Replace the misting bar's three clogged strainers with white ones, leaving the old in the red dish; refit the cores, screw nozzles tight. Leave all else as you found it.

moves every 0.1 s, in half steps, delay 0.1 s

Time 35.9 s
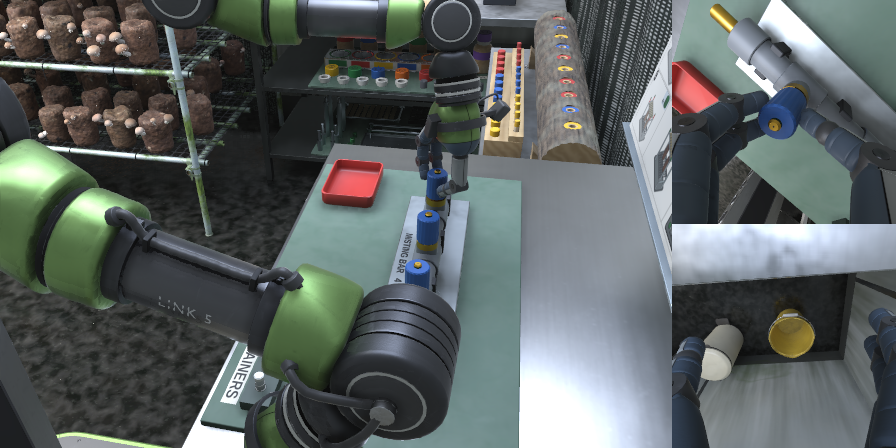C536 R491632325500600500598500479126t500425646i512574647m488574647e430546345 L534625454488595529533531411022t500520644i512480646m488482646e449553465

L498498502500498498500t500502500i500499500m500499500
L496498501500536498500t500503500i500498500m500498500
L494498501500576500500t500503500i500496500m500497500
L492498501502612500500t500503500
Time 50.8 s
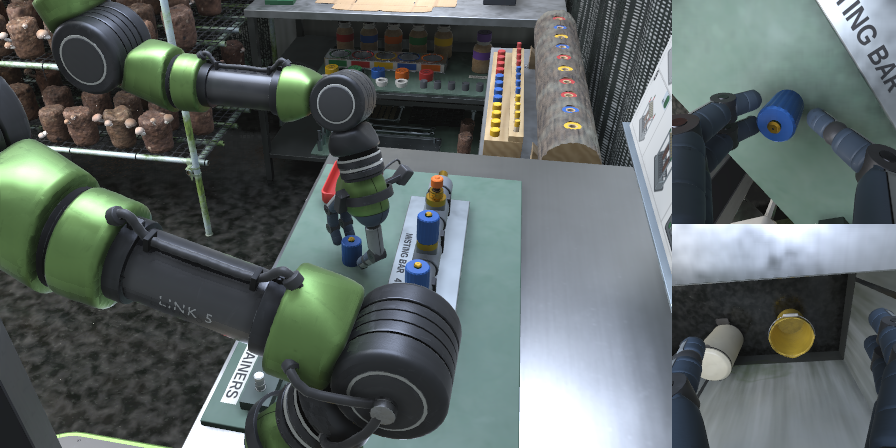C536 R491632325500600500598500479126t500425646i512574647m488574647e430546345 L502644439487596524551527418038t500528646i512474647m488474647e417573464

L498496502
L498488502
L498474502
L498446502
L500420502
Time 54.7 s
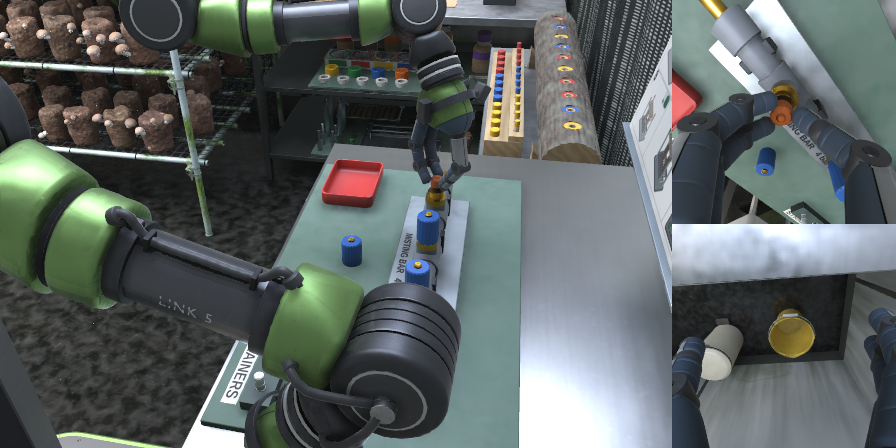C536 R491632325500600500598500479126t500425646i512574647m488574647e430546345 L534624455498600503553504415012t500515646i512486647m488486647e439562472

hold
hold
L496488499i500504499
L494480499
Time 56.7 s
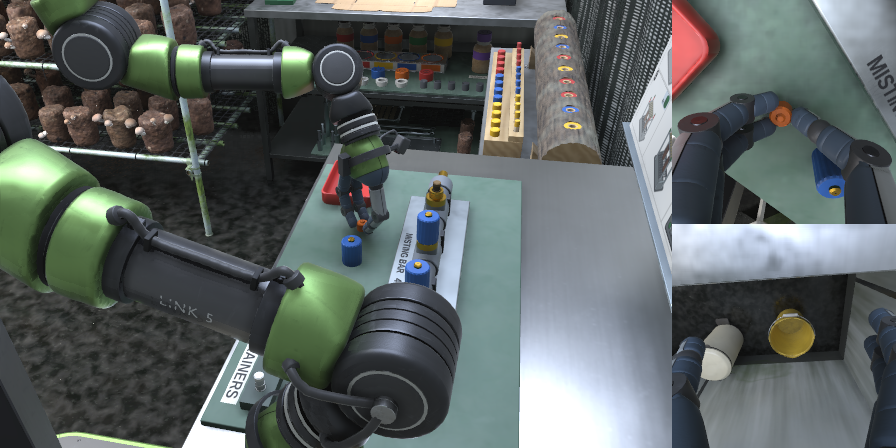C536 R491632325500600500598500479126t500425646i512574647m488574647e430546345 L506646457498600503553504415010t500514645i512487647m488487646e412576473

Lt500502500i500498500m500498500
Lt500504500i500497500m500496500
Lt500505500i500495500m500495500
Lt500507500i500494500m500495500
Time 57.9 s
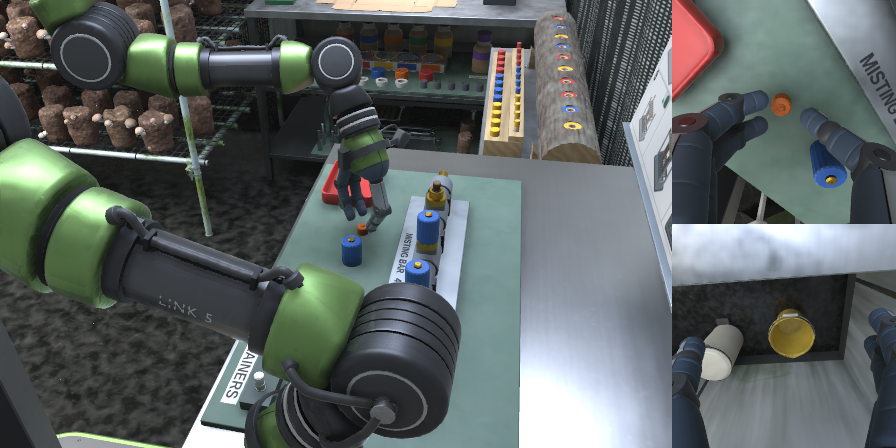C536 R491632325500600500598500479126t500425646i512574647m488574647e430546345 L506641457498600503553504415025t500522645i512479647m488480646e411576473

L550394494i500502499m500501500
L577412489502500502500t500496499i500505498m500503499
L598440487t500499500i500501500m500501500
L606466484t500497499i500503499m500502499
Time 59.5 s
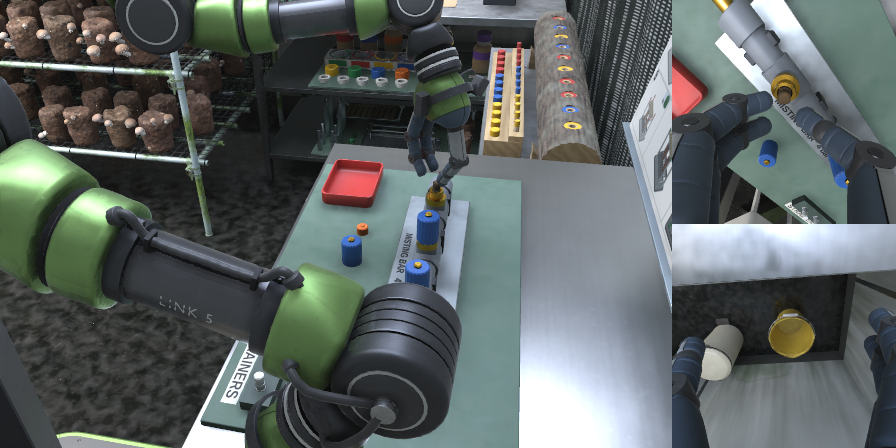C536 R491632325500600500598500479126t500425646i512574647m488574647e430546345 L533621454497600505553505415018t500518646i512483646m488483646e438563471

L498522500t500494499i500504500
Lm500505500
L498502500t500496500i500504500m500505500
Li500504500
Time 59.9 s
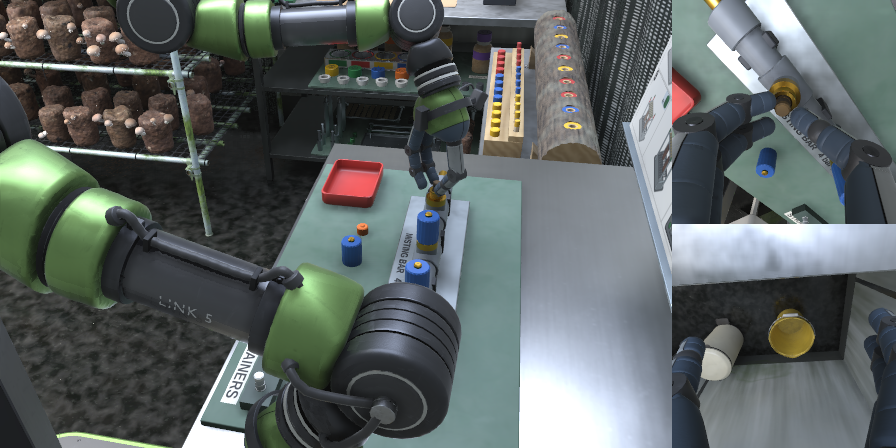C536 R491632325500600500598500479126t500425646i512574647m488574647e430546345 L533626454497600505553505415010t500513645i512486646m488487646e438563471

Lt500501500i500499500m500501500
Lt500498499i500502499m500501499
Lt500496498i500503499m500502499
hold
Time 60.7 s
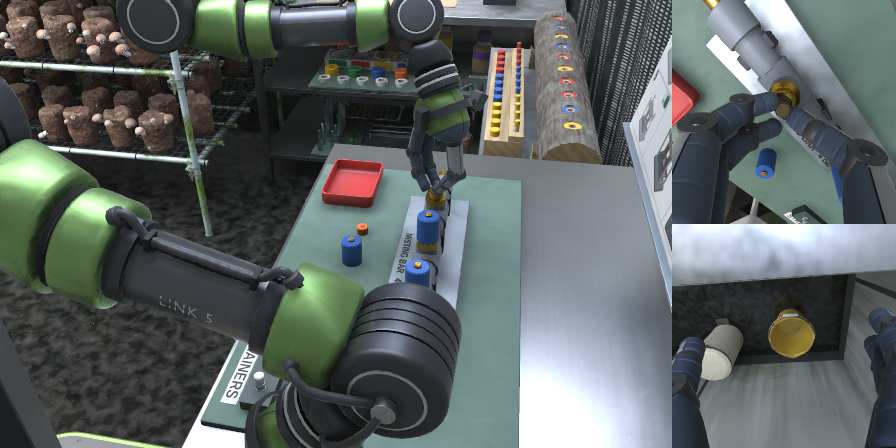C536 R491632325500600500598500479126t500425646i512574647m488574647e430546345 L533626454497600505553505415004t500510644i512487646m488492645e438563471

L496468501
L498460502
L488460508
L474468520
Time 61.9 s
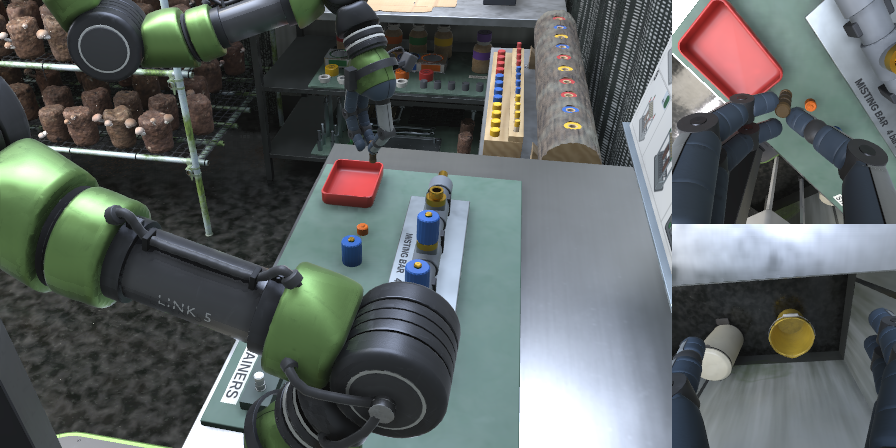C536 R491632325500600500598500479126t500425646i512574647m488574647e430546345 L507619474498600504553505415003t500510644i512487646m488492645e416574477

L451554538
L472550521
L486536508
hold
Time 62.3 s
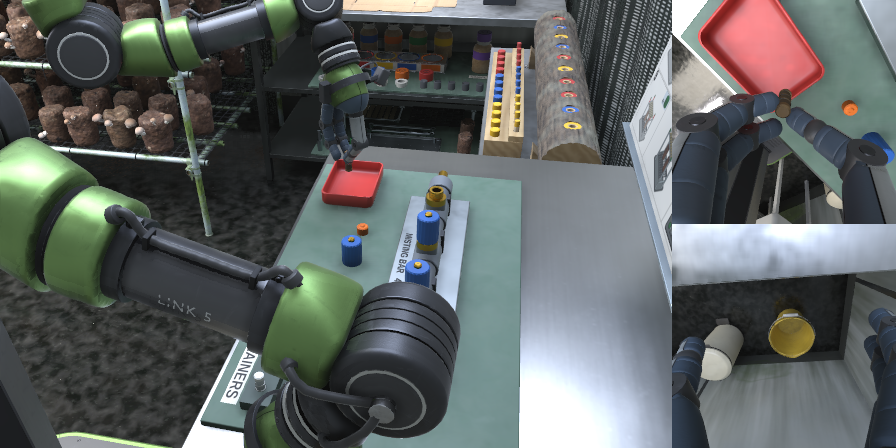C536 R491632325500600500598500479126t500425646i512574647m488574647e430546345 L499628480497600504553505415003t500510644i512487646m488492645e406577478

hold
hold
hold
L499510504
L501524506
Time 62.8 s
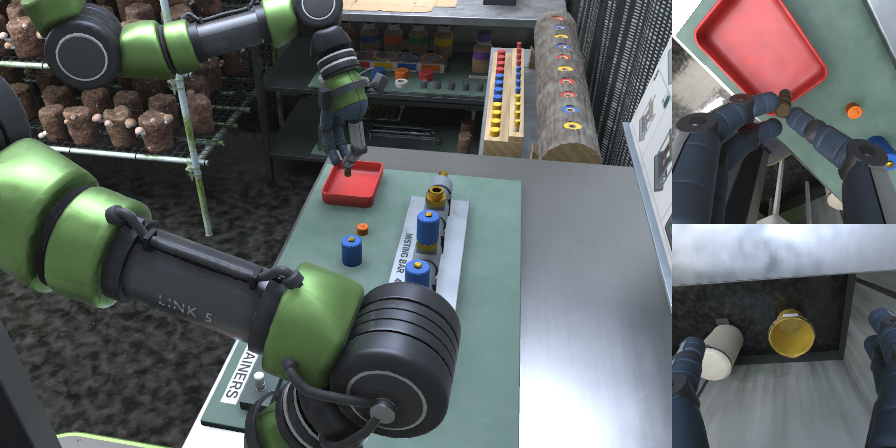C536 R491632325500600500598500479126t500425646i512574647m488574647e430546345 L499629480497600505553505415003t500510644i512487646m488492645e406577478

L500542510
L500550510
L499548508
L499538506t500498500i500503499
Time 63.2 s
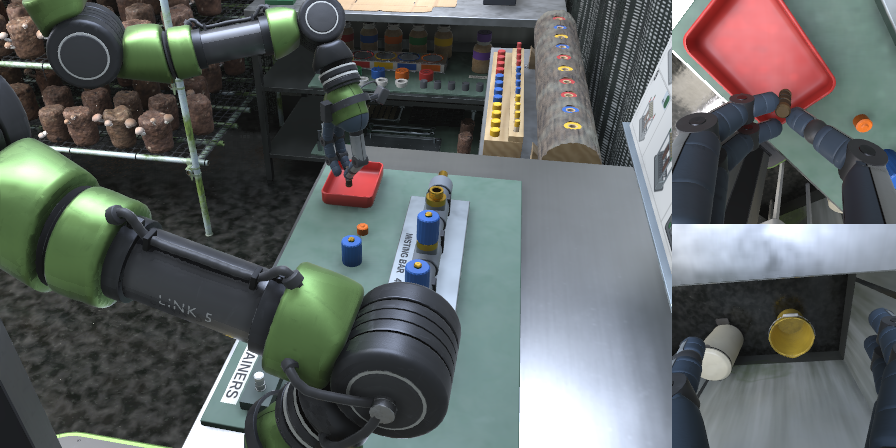C536 R491632325500600500598500479126t500425646i512574647m488574647e430546345 L499636482497600505553505415003t500510644i512487646m488492645e406577478

L497522504t500499500i500501500
L498510502t500501500i500499500m500499500
Lt500502500i500498500m500497500
Lt500504500i500497500m500496500
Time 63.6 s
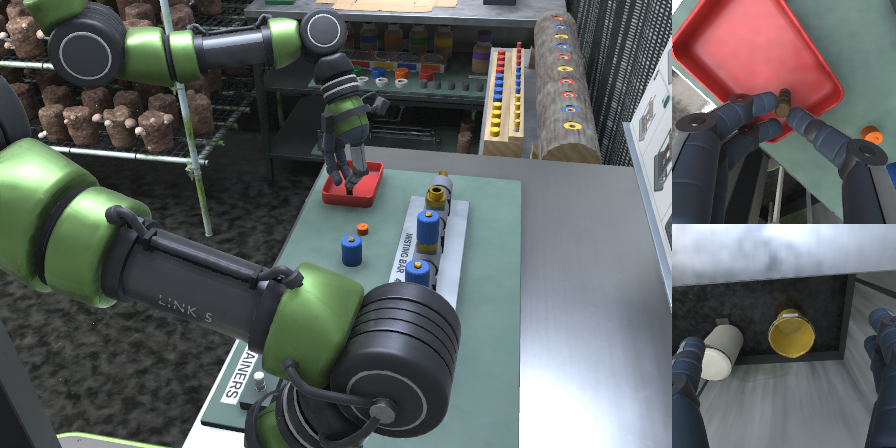C536 R491632325500600500598500479126t500425646i512574647m488574647e430546345 L500640482497600505553505415004t500511645i512487646m488492645e407577478

Lt500504500i500496500m500496500
Lt500504500i500498500m500495501
Lt500503500m500495501
Lt500503500m500496501
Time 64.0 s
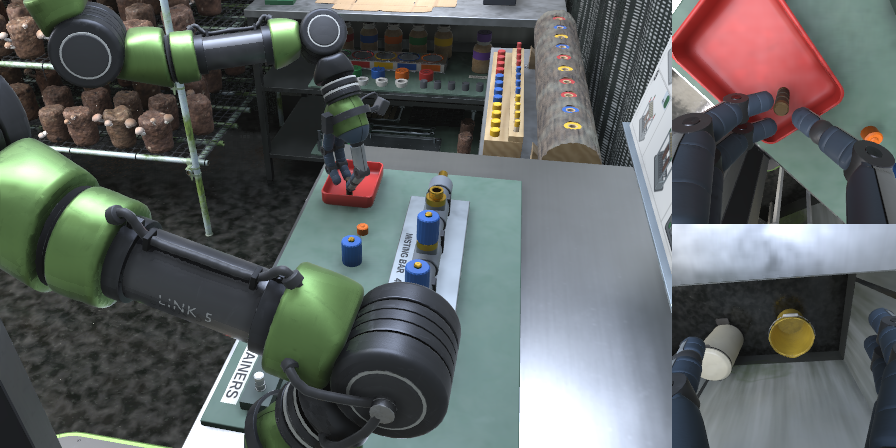C536 R491632325500600500598500479126t500425646i512574647m488574647e430546345 L500641482497600505553505415013t500516645i512483646m488487645e407577478

L498492500t500502501i500499500m500497501
L498480500
L496472497
L495470493
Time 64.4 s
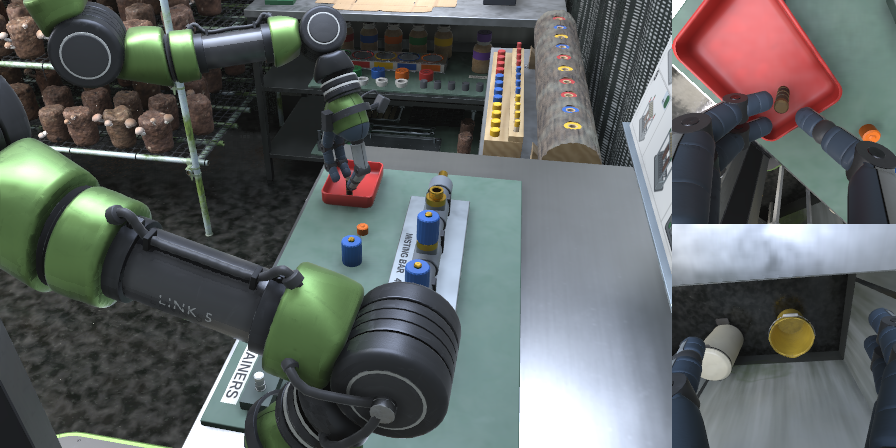C536 R491632325500600500598500479126t500425646i512574647m488574647e430546345 L500639482497600505553505415018t500518646i512483646m488483646e407577478

L490474476
L486478453m500499500
L479486423
L471492398
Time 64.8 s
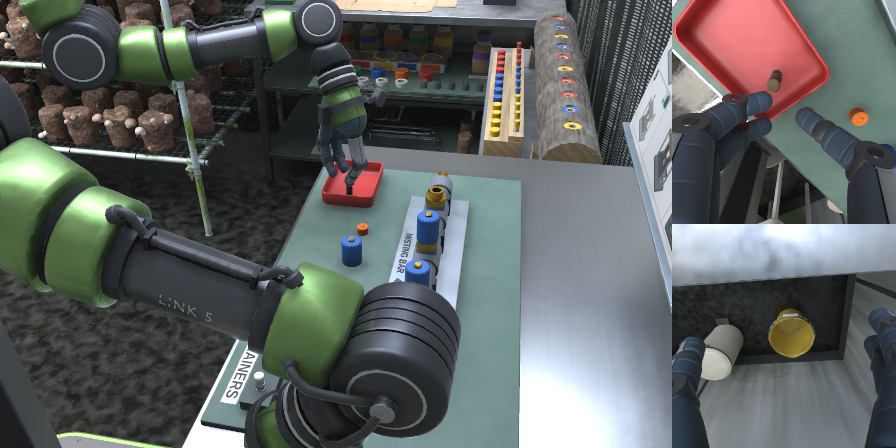C536 R491632325500600500598500479126t500425646i512574647m488574647e430546345 L498635477497600505553505415018t500518646i512482646m488483646e405578477

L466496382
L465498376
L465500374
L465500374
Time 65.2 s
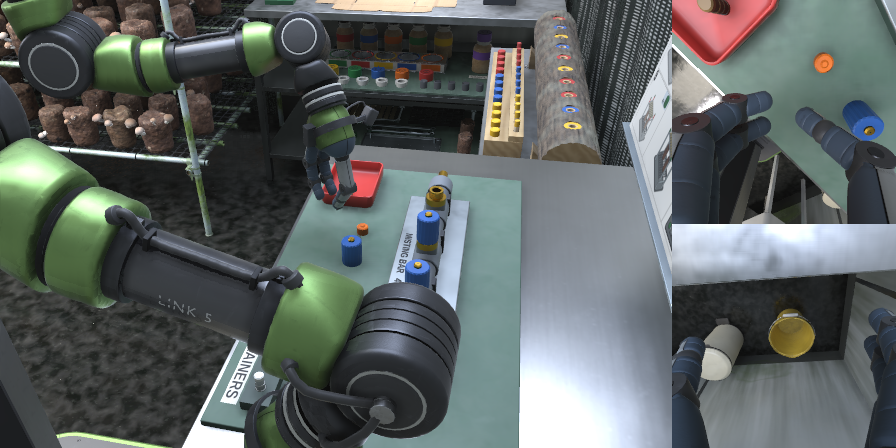C536 R491632325500600500598500479126t500425646i512574647m488574647e430546345 L493634458497600505553506415019t500518646i512482646m488482646e399579474

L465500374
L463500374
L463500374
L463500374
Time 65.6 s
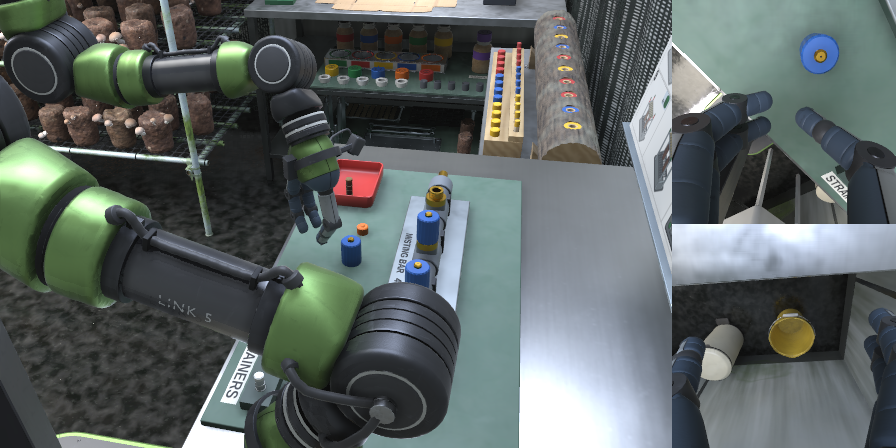C536 R491632325500600500598500479126t500425646i512574647m488574647e430546345 L487634436497600505553506415019t500518646i512482646m488482646e396579471

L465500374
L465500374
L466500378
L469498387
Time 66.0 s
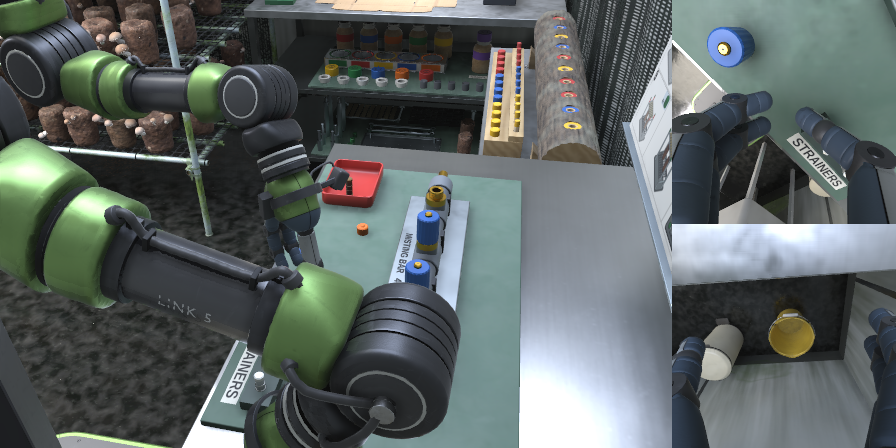C536 R491632325500600500598500479126t500425646i512574647m488574647e430546345 L482635414497600505553506415019t500518646i512482646m488482646e396579467

L472500406
L480498431
L487498459
hold
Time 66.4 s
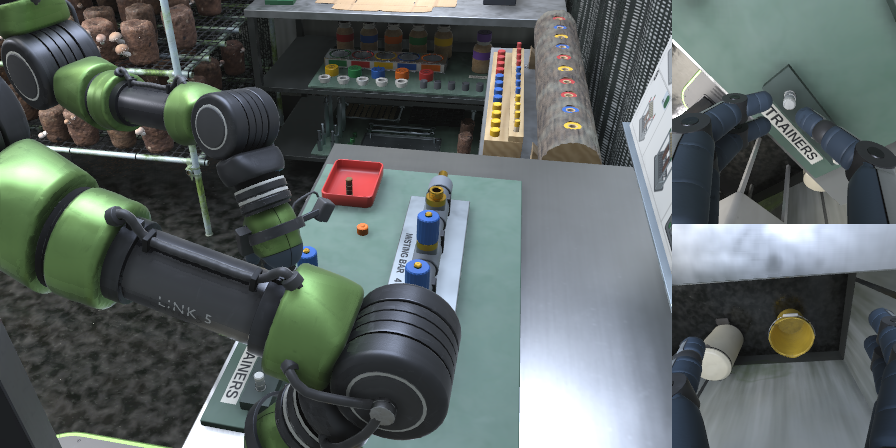C536 R491632325500600500598500479126t500425646i512574647m488574647e430546345 L477635399497600505553506415019t500518646i512482646m488482646e399578462

L497498495
hold
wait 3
L499498504
hold
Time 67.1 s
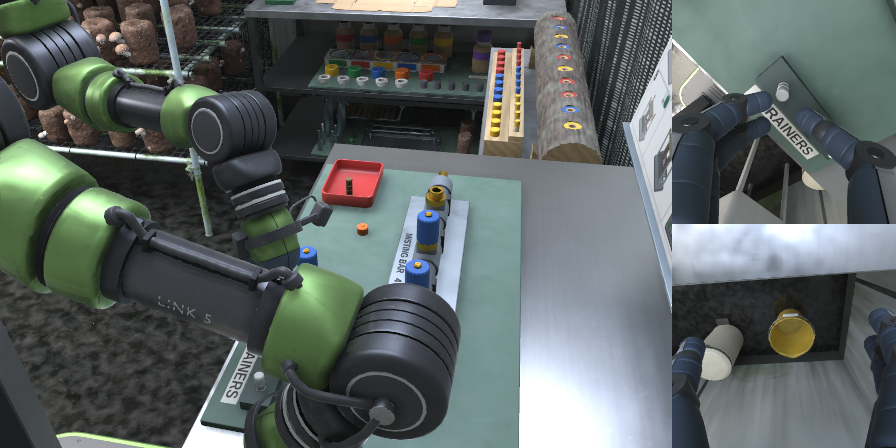C536 R491632325500600500598500479126t500425646i512574647m488574647e430546345 L477635397497600505553505415019t500518646i512482646m488482646e400578462

hold
hold
L498500502
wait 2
L496504501
L495512503
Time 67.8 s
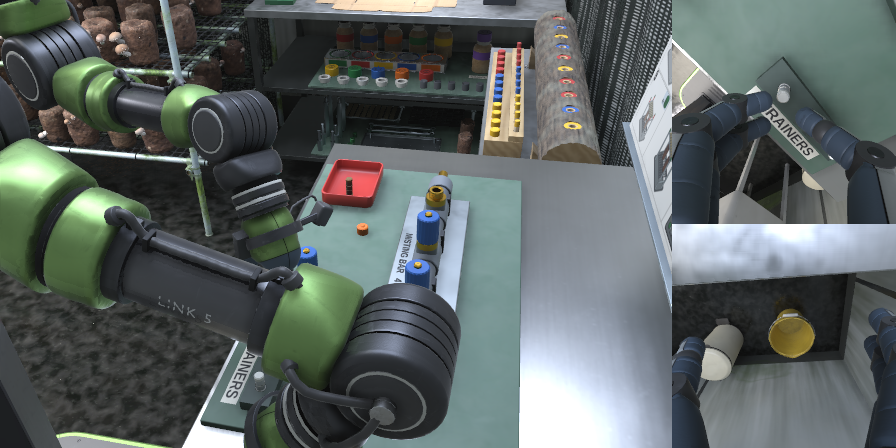C536 R491632325500600500598500479126t500425646i512574647m488574647e430546345 L477635397497600505553505415019t500518646i512482646m488482646e400578462

L495524503
L497532504
L497532504
L498526502t500495500i500503500m500504500
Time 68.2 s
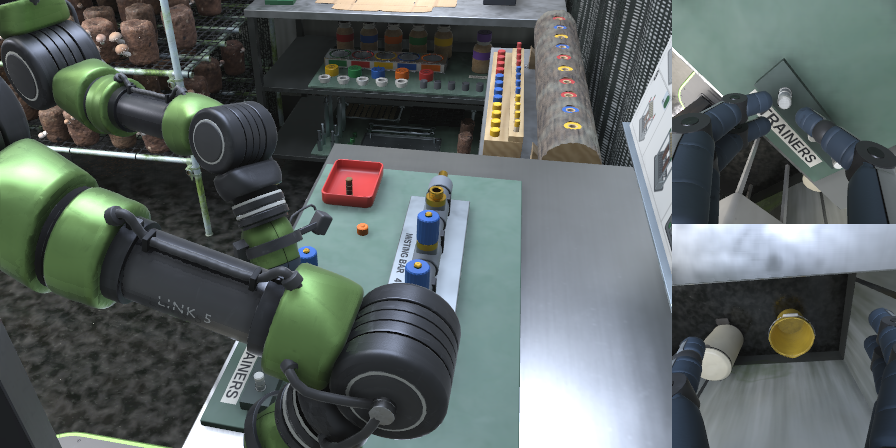C536 R491632325500600500598500479126t500425646i512574647m488574647e430546345 L477639398497600505553505415019t500518646i512482646m488482646e399578462

Li500504500
Lt500494500i500504500m500505500
Lt500496500i500504500m500505500
Li500504500m500505500
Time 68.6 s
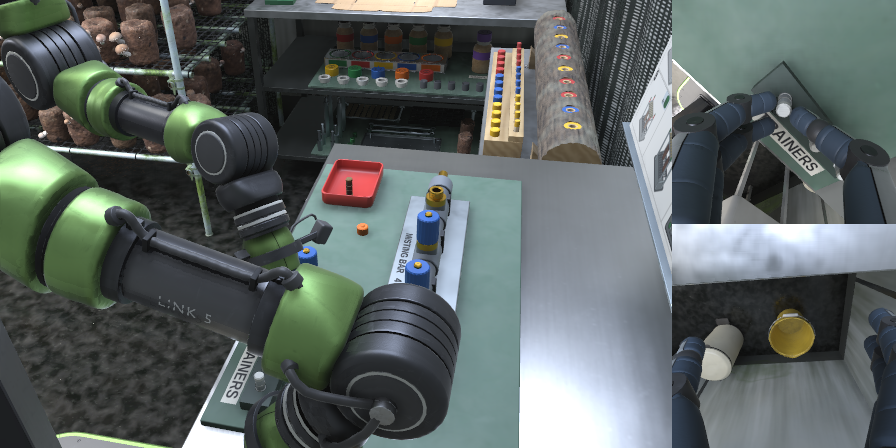C536 R491632325500600500598500479126t500425646i512574647m488574647e430546345 L477642398497600505553505415009t500513646i512486646m488487646e399578462

Li500500501m500501500
Lt500496498i500502499m500501499
Lt500495498m500501499
Lt500497499
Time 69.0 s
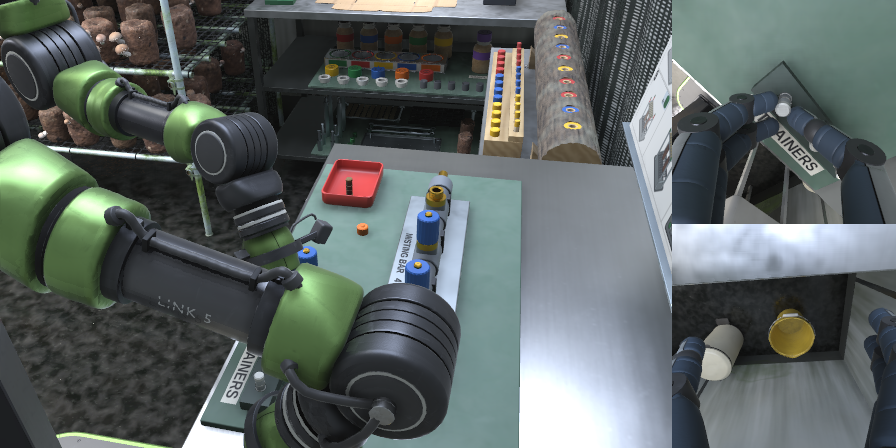C536 R491632325500600500598500479126t500425646i512574647m488574647e430546345 L477642398497600505553505415005t500511645i512487647m488490646e399578462

Lt500497499i500503499
Li500504499
L498492502
L500480502
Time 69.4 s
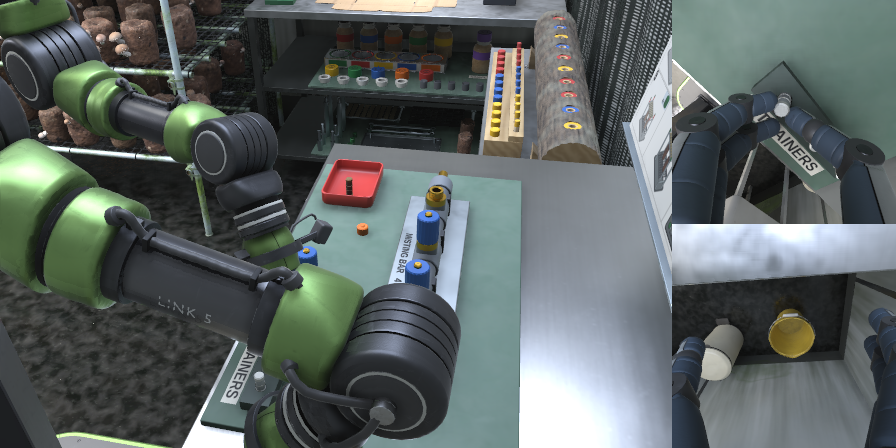C536 R491632325500600500598500479126t500425646i512574647m488574647e430546345 L477642398497600505553505415004t500510645i512486647m488490646e399578462

L499456504
L503428507m500501500
L511408516i500505498
L527402529
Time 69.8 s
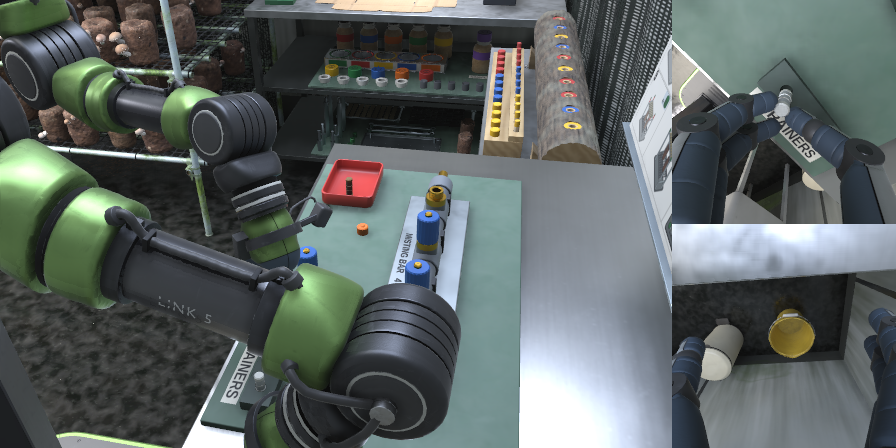C536 R491632325500600500598500479126t500425646i512574647m488574647e430546345 L477636398497600504553505415004t500510645i512487647m488490646e399578462

L546412549
L567432571
L582458587t500497499
L593480597
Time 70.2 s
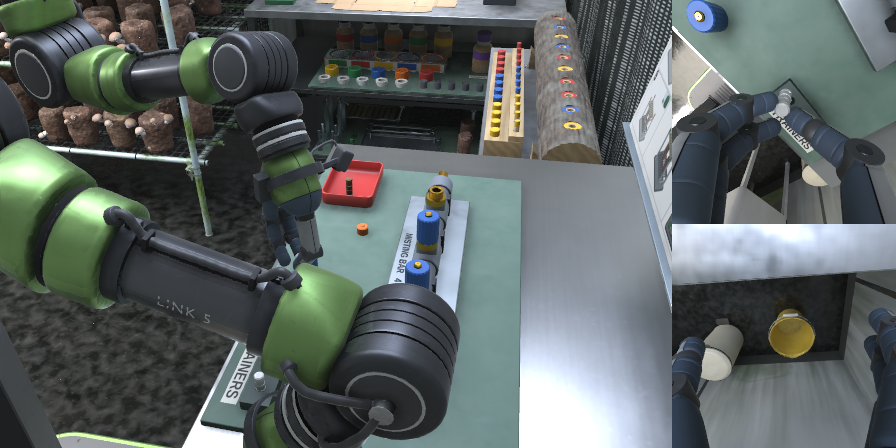C536 R491632325500600500598500479126t500425646i512574647m488574647e430546345 L486620407497600504553505415003t500510645i512487646m488491646e403577462

L596492600m500501500
L596498602
L594500600
L594500600i500505498
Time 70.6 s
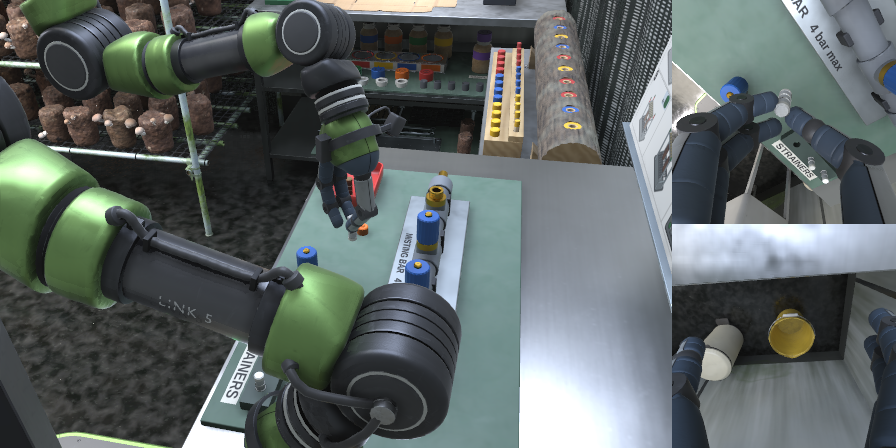C536 R491632325500600500598500479126t500425646i512574647m488574647e430546345 L502618423497600504553505415003t500510645i512487646m488492646e412575463

L594498600
L596498600t500496499
L593498597
L587498592i500506498
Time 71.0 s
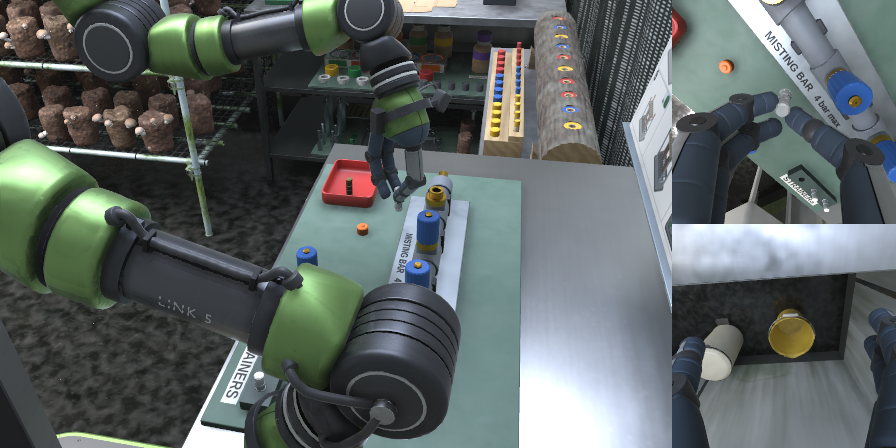C536 R491632325500600500598500479126t500425646i512574647m488574647e430546345 L519619440497600504553505415003t500509645i512487646m488492646e424571466

L574498578m500501499
L553498558
L530498536
L513498517
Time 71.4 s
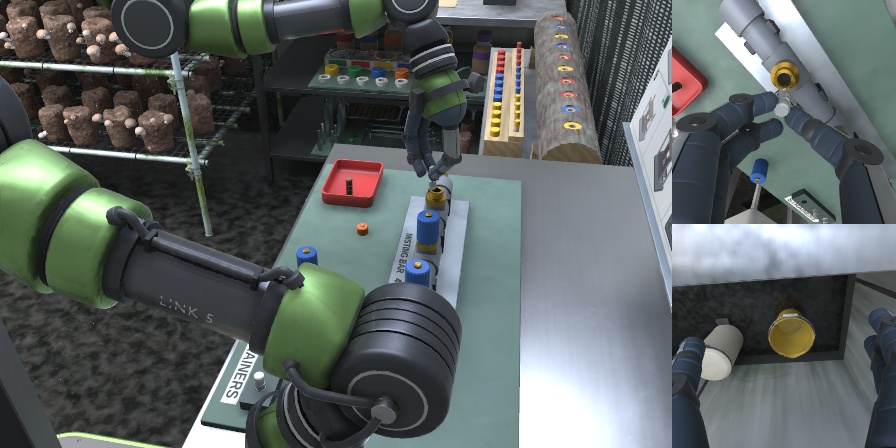C536 R491632325500600500598500479126t500425646i512574647m488574647e430546345 L531619453497600504553505415002t500509645i512487646m488493645e436564470

hold
hold
L498498500500500500500
hold
hold
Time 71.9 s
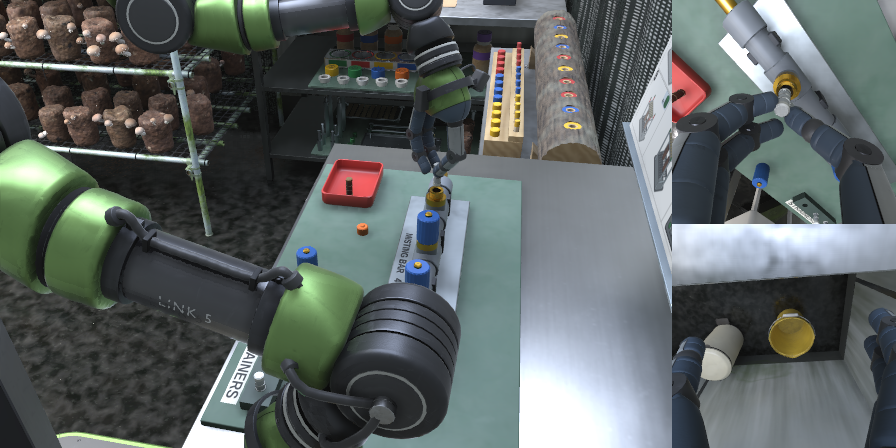C536 R491632325500600500598500479126t500425646i512574647m488574647e430546345 L533619454497600505553505415002t500509645i512487646m488493645e438563471

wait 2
L496496499
hold
L496496497
hold
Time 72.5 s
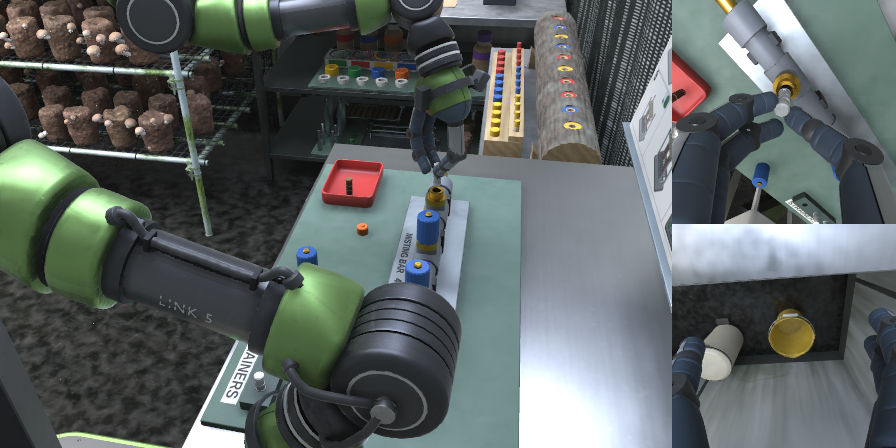C536 R491632325500600500598500479126t500425646i512574647m488574647e430546345 L533619454497600504553505415002t500509645i512487646m488493645e438563471

hold
hold
L496506499
L496512499
L496522499
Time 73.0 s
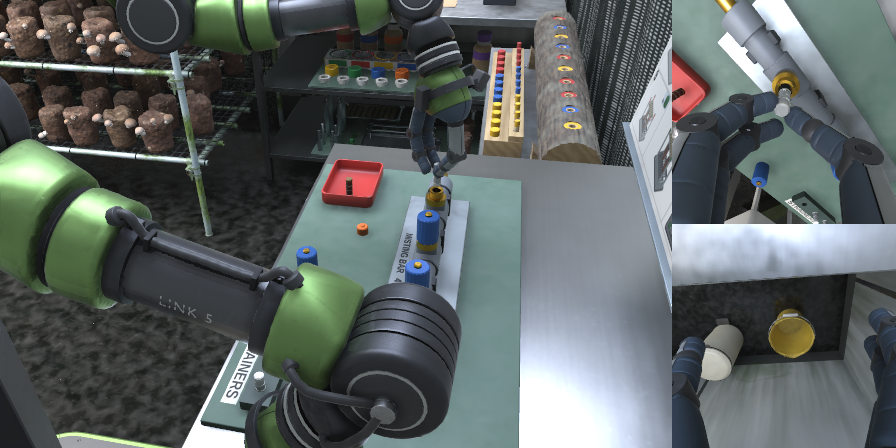C536 R491632325500600500598500479126t500425646i512574647m488574647e430546345 L533618454497600504553505415002t500509645i512487646m488493645e438563471

L498526500
L498530502
L498528502t500497499i500505498
L498518502t500499500i500502500
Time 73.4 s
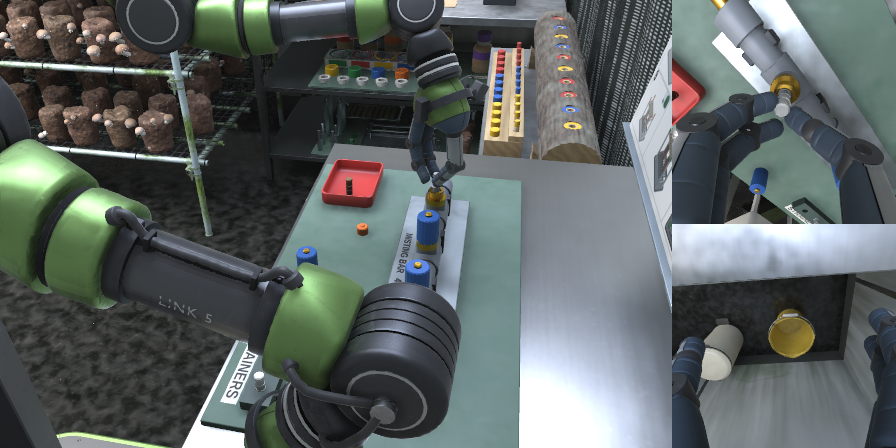C536 R491632325500600500598500479126t500425646i512574647m488574647e430546345 L533623454497600504553505415002t500509645i512487646m488493645e438563471

Lt500501500i500499500m500499500
Lt500502500i500498500m500498500
Lt500503499i500497499m500496500
Lt500504500i500496500m500495501
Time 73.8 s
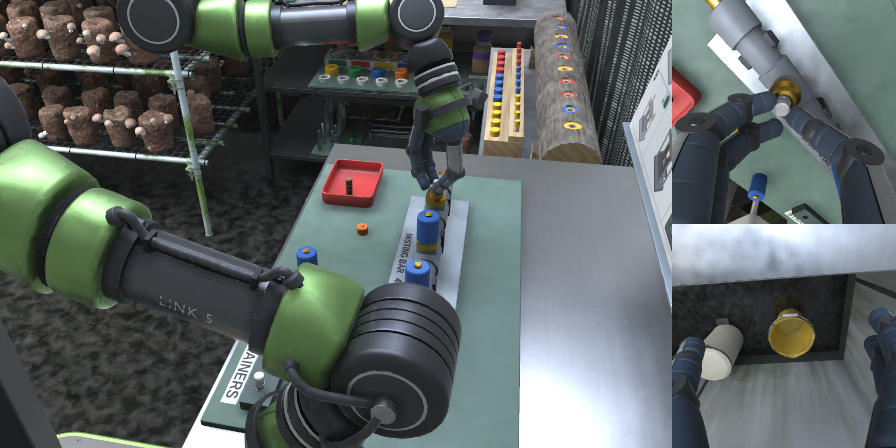C536 R491632325500600500598500479126t500425646i512574647m488574647e430546345 L533626454497600504553505415004t500511646i512485647m488492645e438562471

Lt500507500i500495500m500493501
Li500498500m500494501
Li500501500m500495501
L498494500i500501500
